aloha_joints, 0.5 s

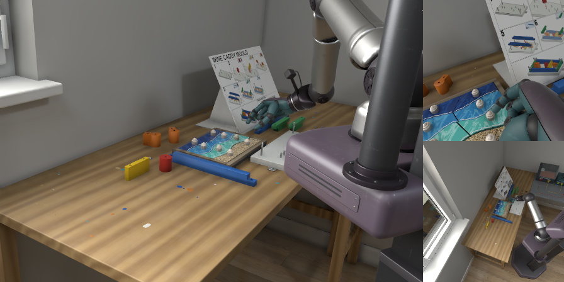R joints 16 69 -17 76 -81 -59 107, 669 -94 94, 8 71 -70, 99 -11 0, 31, tips 15 15 125, 15 79 125, 7 44 67, -10 41 59, -22 41 53. Torso joints 759. Camera -468 627 522, 84 -42 -35, -43 -90 6
[0.275, 1.203, -0.302, 1.320, -1.405, -1.023, 1.860, 0.32, 0.015, 0.015, 0.125, 0.015, 0.079, 0.125, 0.007, 0.044, 0.067, -0.010, 0.041, 0.059, -0.022, 0.041, 0.053, 0.759]

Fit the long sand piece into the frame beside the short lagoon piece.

[0.351, 1.039, -0.392, 1.525, -1.404, -1.016, 1.800, 0.38, 0.015, 0.013, 0.125, 0.015, 0.082, 0.125, 0.006, 0.044, 0.073, -0.010, 0.040, 0.065, -0.021, 0.040, 0.058, 0.759]
